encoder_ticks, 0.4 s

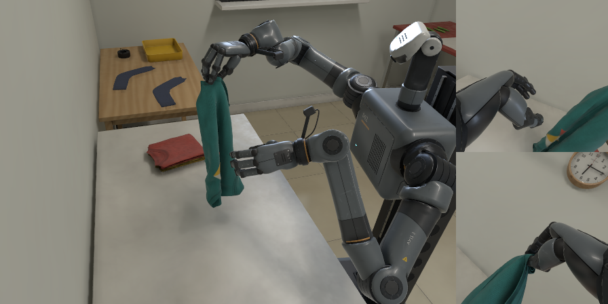R joints 85 75 -52 120 58 -48 56, 610 -58 1265, 54 31 -78, 69 36 62, 0, tips 15 37 124, 24 51 125, 6 51 124, -13 48 121. L joints 28 39 -12 144 22 -87 106, 538 128 1141, 53 -70 -48, -81 -58 -6, 46, tips 17 -16 124, 26 -78 125, 6 -78 124, -15 -78 121. Torso joints 574. Base. Camera 658 857 1671, -8 -81 -58, -100 9 2
3013,2904,1454,3412,2704,1499,2686,0,15,37,124,24,51,125,6,51,124,-13,48,121,2370,2493,1909,3683,2300,1054,3255,46,17,-16,124,26,-78,125,6,-78,124,-15,-78,121,574,0,0,2048

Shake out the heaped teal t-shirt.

3064,2832,1417,3359,2654,1396,2734,0,19,61,115,23,36,119,6,46,122,-13,48,121,2350,2163,1848,3684,1986,995,3140,47,17,-16,124,26,-79,125,6,-78,125,-16,-78,121,575,0,0,2048
